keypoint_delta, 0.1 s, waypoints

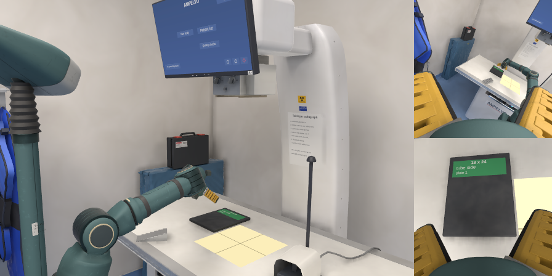R 2 534 1624, 46 75 48, 73 0 -69, 87. L -916 101 905, 50 7 87, 85 -24 -47, 87. Camera 689, 0 14 99, 100 0 0

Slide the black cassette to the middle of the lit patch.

R505527527490513490493513480 L500500500503499498496501502
